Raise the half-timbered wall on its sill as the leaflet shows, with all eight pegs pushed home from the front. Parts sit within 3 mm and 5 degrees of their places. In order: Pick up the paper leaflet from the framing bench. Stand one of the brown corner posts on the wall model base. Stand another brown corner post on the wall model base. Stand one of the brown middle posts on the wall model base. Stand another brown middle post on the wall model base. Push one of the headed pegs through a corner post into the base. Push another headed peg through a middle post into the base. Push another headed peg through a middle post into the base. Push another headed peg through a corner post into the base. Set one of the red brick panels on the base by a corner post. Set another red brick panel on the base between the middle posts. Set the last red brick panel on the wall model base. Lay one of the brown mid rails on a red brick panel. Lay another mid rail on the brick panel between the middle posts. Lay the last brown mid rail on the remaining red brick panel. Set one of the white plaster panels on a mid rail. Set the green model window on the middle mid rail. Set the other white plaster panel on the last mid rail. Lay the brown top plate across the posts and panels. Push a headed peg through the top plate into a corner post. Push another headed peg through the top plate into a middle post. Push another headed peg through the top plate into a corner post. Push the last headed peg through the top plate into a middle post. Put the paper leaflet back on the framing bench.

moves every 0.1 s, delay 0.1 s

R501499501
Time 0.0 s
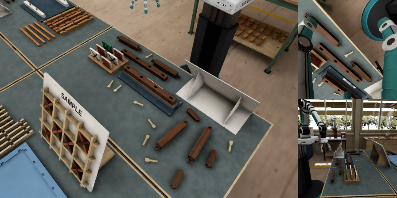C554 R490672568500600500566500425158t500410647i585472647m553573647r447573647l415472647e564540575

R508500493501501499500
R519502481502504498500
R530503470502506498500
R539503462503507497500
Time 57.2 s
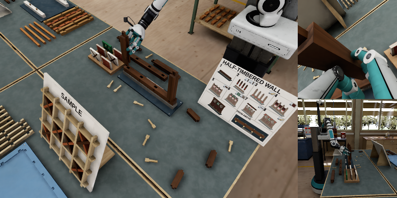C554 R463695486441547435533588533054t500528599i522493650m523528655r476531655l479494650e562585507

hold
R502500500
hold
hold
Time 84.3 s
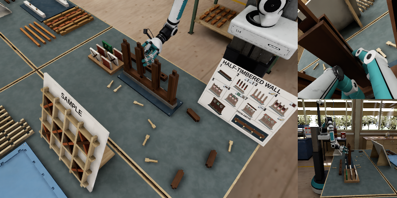C554 R487697465434531432520595524052t500528600i523494650m525532656r478525654l484494648e561582500

R503501499503500503500
R503501499502500503500
R502503500
R501504500
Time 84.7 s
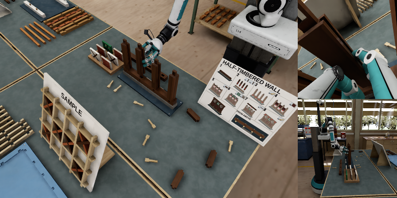C554 R487698465433532433517595528052t500528599i523494650m525532656r478525654l484494648e561582499

R501504500
R502504500
R502504500
R501504500
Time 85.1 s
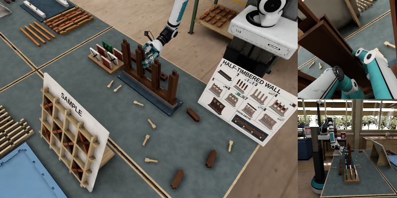C554 R487701465433532433517595528052t500528600i523494650m525532656r478525654l484494648e560584500

R501504500
R502504500
R502504500
R501504500
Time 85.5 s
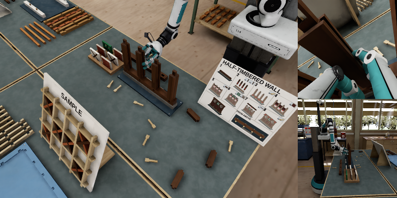C554 R487703465433532433517595528052t500528599i523494650m525532656r478525654l484494648e559586500

R501504500
R502504500
R502504500
R501504500
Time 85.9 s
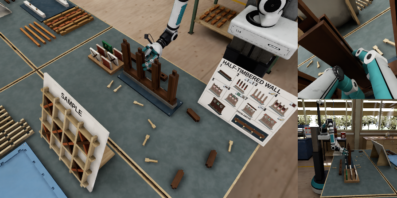C554 R487706465433532433517595528052t500528600i523494650m525532656r478525654l484494648e558589500

hold
hold
hold
Ri508498500m509513500r492511501l493498500
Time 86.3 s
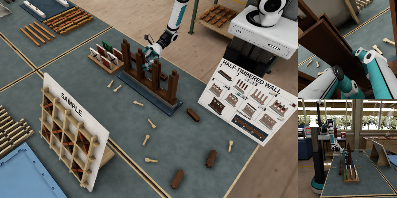C554 R487707465433531433517595528051t500528600i524493650m525531656r478524654l484493648e558590500

Ri507497499m503507499r498508500l492499500
Rm502508498r499509499l492499500
Ri507497499m503507499r498508499l492499499
R502499500i507497499m504506498r496507499l493498499
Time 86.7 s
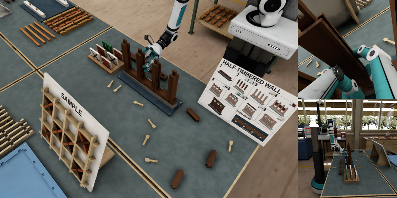C554 R487707465433532433517595528061t500528599i529491649m528538655r476531654l478493648e558590500

Ri506498499m505505498r496506499l493497499
Ri504499499m505505498r495506498l492497500
Ri502499499m504506498r496506498l492497500
Ri501499499m504506497r496506497
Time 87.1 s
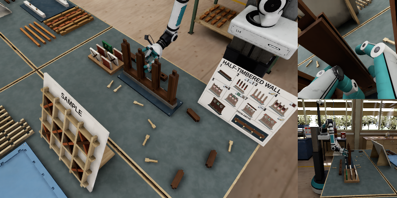C554 R487707465433532433517595528072t500528600i536489648m533544653r472539653l470490647e558590500

Rm504506497r496506497l496499500
Rm504506497r496506497
Rm502502497r496506497
R503498502i500500499r497504497
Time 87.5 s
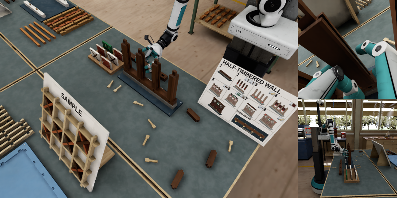C554 R487707465433532433517595528083t500528599i536488647m537551649r467546649l464488647e558590500

R510494509m499498498
R518490517501500500500m498498499
R523489521501499500500
R522490521501497501500
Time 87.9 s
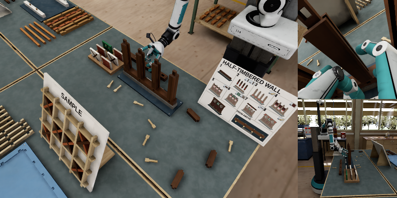C554 R491705469433532433517594528085t500528600i536488646m537550647r464549647l463488647e559587503

R514493517505492502500
R507498511508487503500
R502499505505490502500
hold
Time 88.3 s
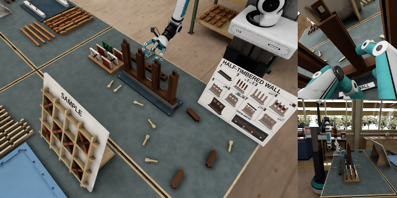C554 R497703476439535429511593536085t500528599i536488646m536550647r464550647l463488647e563584510

R501499500
hold
Rt500490515i531490504m487483500r512483500l469490503
Rt500462538i570477488m488484500r511484500l431477488
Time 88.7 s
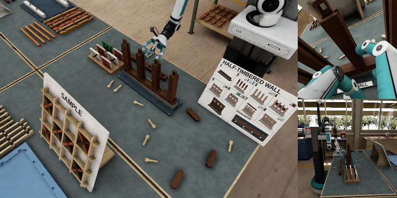C554 R497703477442536427509592538084t500528600i537488647m536549647r464549647l462488647e563584511

Rt500432544i565479486m492489500r508489500l436479485
Rt500441529m500500499r500500499
Rt500461511m505506500r496506500l485495490
Rt500479502i510497492m506508500r494508500l492497494
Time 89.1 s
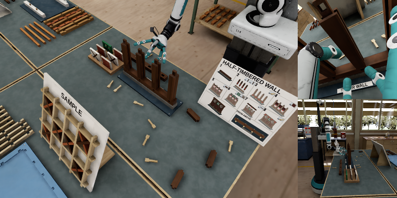C554 R497703477442536427509592537069t500464646i605466636m526537647r473537646l396466636e563584511

Rt500483500m507509500r493509500l494498496
Rt500484500m507510500r493509500l495498496
Rt500485500m507510500r493510500l497499497
Rt500487500m507510500r493510500
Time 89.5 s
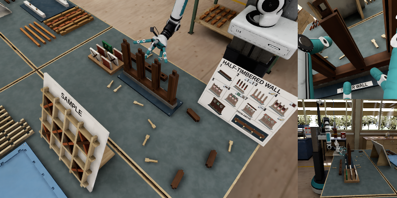C554 R497703477442536427509592537101t500442647i612464630m534548647r465547647l388463630e563584511

Rt500488500m507509500r493510500l497500497
Rt500487500m507509500r493509500l498500498
Ri503499496m494492500r506491500l495499496
Ri496501503m491488501r509488501
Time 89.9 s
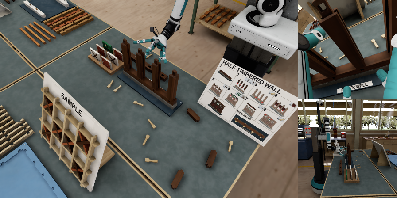C554 R497703477442536427509592537130t500425647i613463629m542558647r457558647l391465633e563584511

Ri488504510m497495503r507490502
Ri488504510m491488499r505493502l498499498
Ri487504509m491488499r505493502
Ri487504508m491488499r506492501
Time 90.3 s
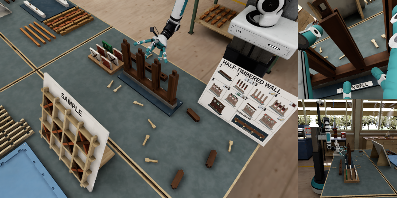C554 R497703477442536427509592537111t500422647i603467637m533545649r466546649l388464630e563584511

Ri486505508m492488498r507491501
Ri486505507m492488497r507491500
Ri486505506m492488497r507491500
Ri485505505m492489496r507491499
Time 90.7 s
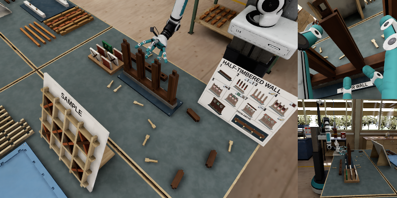C554 R497703477442536427509592537090t500422647i587472646m522530646r474535650l389464631e563584511

Ri485505505m492489495r507491499
Ri485505504m492490494r507491498
Ri485505503m492490494r507491498
Ri485505502m493490493r506492498
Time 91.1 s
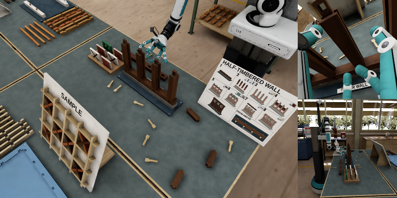C554 R497703477442536427509592537071t500422647i569478652m513517640r482525649l389464631e563584511

Ri485505501m493490493
R502499499i485505500m493491492
R502499498i485505500m493491492
Ri485505499m494492491
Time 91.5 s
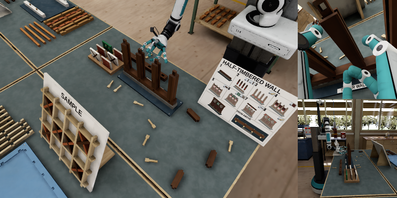C554 R497703476442536427509592537056t500422647i551484653m504506632r487518647l389464631e563584511

Ri485505498m494492491
Ri485505497m495493490
Ri486504496m495493490
R501500503503497501500i487504496m495494490
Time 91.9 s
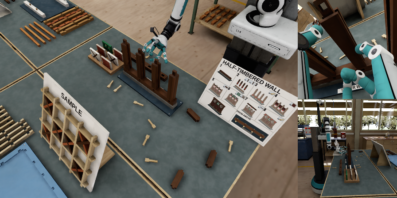C554 R497703476442536427509592538054t500422647i533489651m497497620r487518647l389464631e563584510

R500504509508489503500i490503496m496494490
R499508516513482505500m496495489
R499511522517476505500i497501499m497495489
R499512525519473505500m497496489
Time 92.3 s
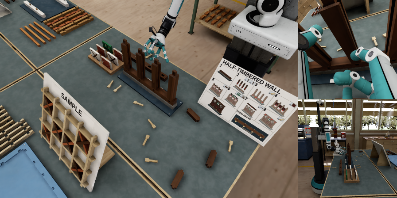C554 R497706481454544422496586551059t500422647i522493647m492490608r487518647l388464630e564585513

R499512526520473506500m497496491
R499512525521473506500m497496492
R499512525521472505500m497496493
R498512524520472504500
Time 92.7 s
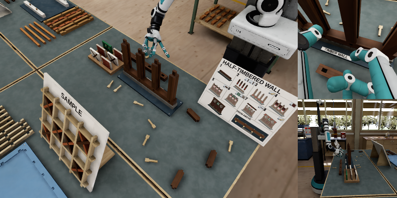C554 R497712493482565426464566566063t500422647i521493647m489485597r487518647l388464630e563589515

R498513524520473504500
R498513523520472503500
R498512523520472503500
R497512523519472503500
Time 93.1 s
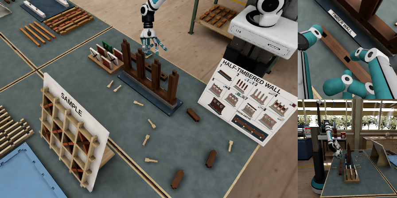C554 R497719505506584446433544560065t500422647i521493647m487483593r487518647l388464630e560593513

R497512524519472502500
R496513525519471501500
R495513525519471500500
R496514524519472499500
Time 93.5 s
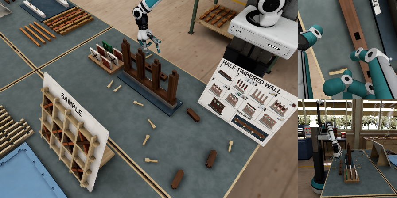C554 R495725517520595477411528536065t500422647i521493647m487483593r487518647l388464630e557599508

R496515522519472499500
R496516517517473499500
R497517511515476498500
R499517505511483498500
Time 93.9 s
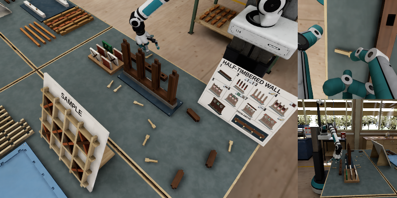C554 R493732527525596511403524504065t500422647i521493647m487483593r487518647l388464630e554606502

R502514501505492499500
R503508500
R502503500
hold
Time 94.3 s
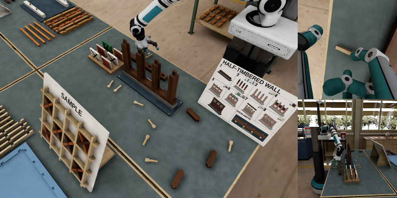C554 R492737529524595521404526495065t500422647i521493647m487483593r487518647l388464630e552611499

hold
hold
R502507500
R502516500501501500500
R502520500
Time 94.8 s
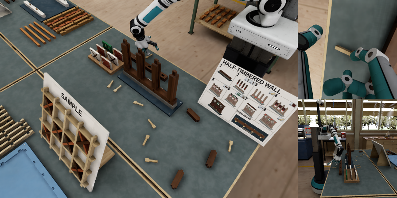C554 R492739528524595521404526495065t500422647i521493647m487483593r487518647l388464630e552612499

R501518499
R501513500
R501508500500500500500
R501503500
